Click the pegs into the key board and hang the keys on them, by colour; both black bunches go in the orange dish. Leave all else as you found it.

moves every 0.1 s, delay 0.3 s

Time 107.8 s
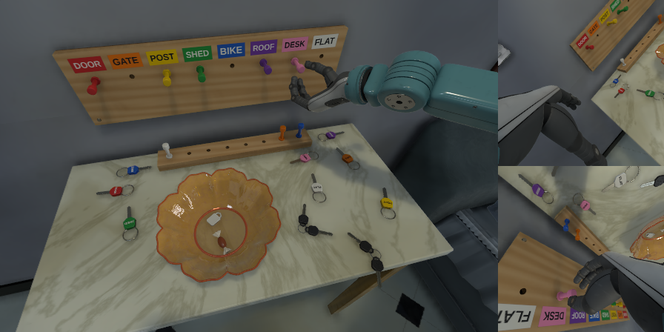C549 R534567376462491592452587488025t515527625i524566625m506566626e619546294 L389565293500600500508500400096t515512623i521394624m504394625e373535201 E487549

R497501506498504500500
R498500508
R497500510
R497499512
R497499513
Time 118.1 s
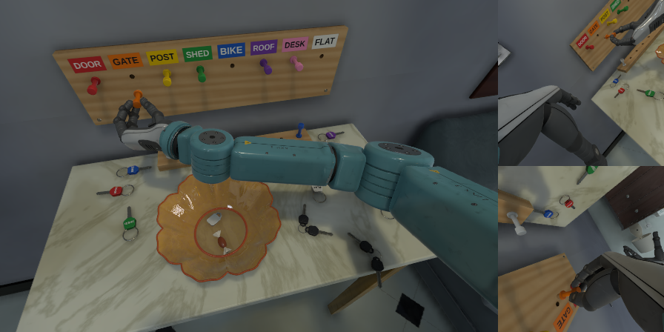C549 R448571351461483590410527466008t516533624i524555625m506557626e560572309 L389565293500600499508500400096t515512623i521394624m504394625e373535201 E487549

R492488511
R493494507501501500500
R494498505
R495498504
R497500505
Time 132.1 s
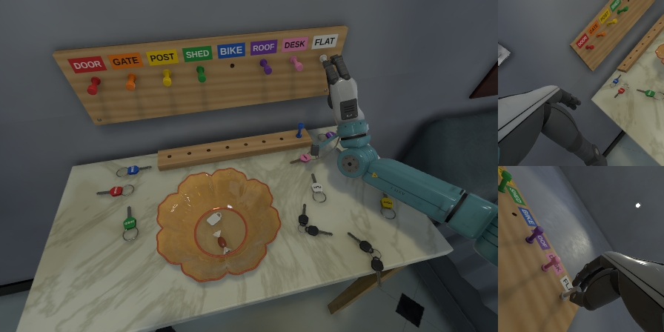C549 R551566384489482598477405480009t515534625i524558625m507558625e606583286 L389565293500600500508500400096t515512623i521394624m504394625e373535201 E487549

Rt500496500i500504500m500504500
hold
Rt500498500
Ri500501500
R500500499t500499500i500503500m500503500
R501499493t500498500i500504500m500503500
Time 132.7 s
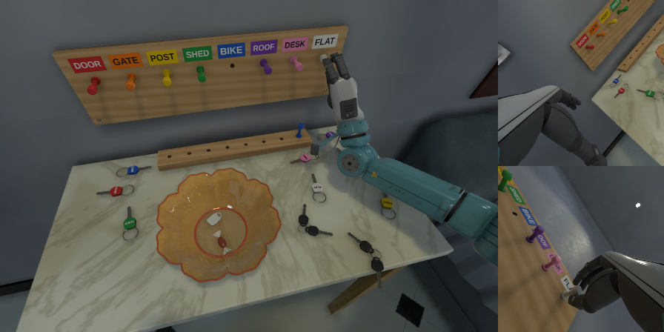C549 R551566384489482598477405480019t515529625i524562625m506563625e606583286 L389565293500600499508500400096t515512623i521394624m504394625e373535201 E487549

R503498487499500500500m500503500
R503493489495497499500
R501488494491493497500
R500485497489491497500
R500487498489492497500
R499492502494495498500
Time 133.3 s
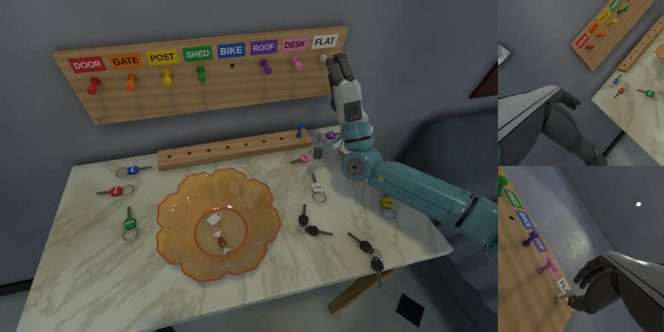C549 R552565380486488598476404485024t515527625i524566625m506567625e613580283 L389565293500600500508500400096t515512623i521394624m504394625e373535201 E487549

R498497506498498499500
R497500508
R498500509
R498501512
R498501514
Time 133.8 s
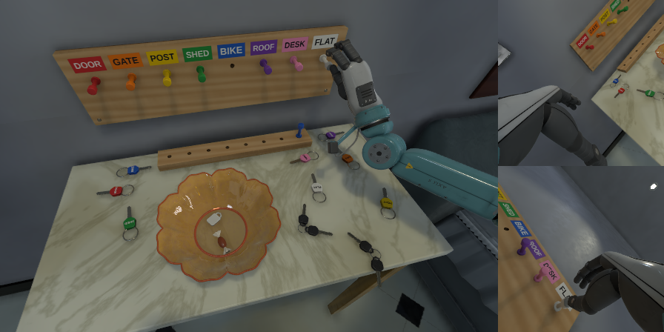C549 R551561380477500597473404494024t515527624i524566625m506567625e617575283 L389565293500600500508500400096t515512623i521394624m504394625e373535201 E487549

Rt501498500
R498501510t501497501
Rt502496501
hold
R498501509t502495502
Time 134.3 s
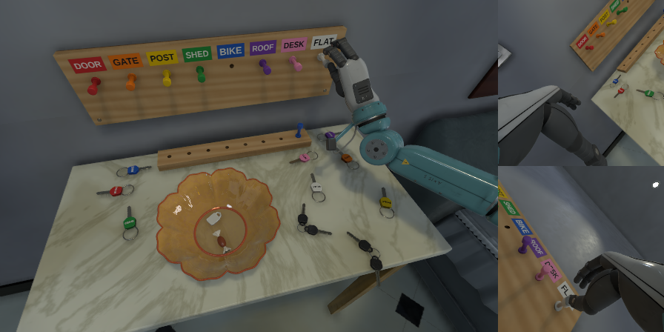C549 R550561383477501597473404495023t514529623i524566625m506567625e615575284 L389565293500600500508500400096t515512623i521394624m504394625e373535202 E487549

R500501503t503495502
R502501496500500500500
R502501490496499498500
R504500485491499496500t500499500
R503503482487498495500t499502499e521478487
R501507483484498494500
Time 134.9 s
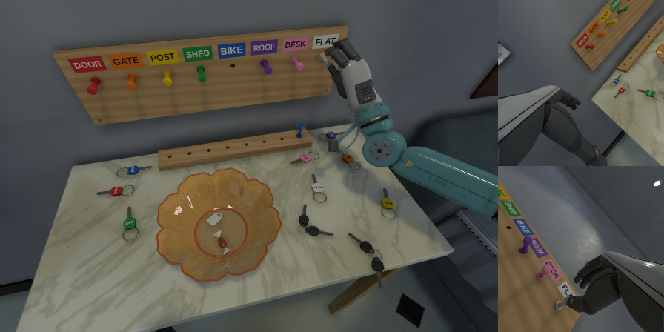C549 R551561380476504597472404497027t516525625i524566625m506567625e618574281 L389565293500600499508499400096t515512623i521394624m504394625e373535201 E487549

R500511485483498493500
R499514487483497493500
R498516490483497494500
R497518493483498494500
R496520495483498493500
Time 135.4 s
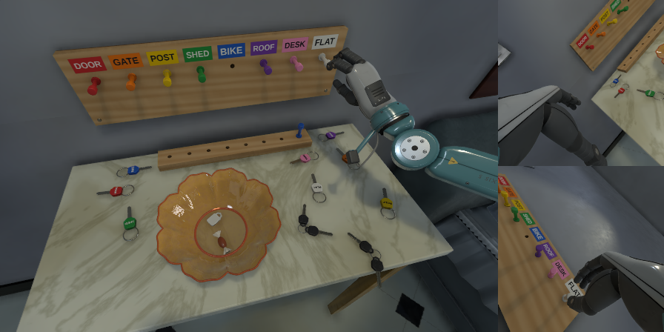C549 R552567372475534591461411523025t516527624i524566625m506567625e628562276 L389565293500600500508500400096t515512623i521394624m504394625e373535201 E487549

R495522497483498493500
R494523500483498493500
R494524502483498493500
R493524504483497494500
R493524506483497494500
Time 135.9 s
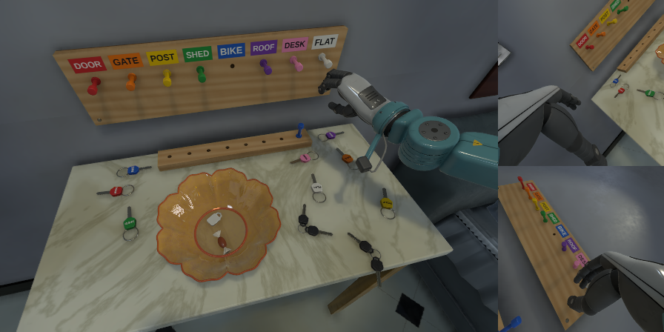C549 R549579369478563575449427546025t516527624i524566625m506567625e629556278 L389565293500600499508500400096t515512623i521394624m504394625e373535201 E487549

R492524509483498493500
R492523511483498493500
R492521513483498493500
R493520515482498493500
R493518517482498493500
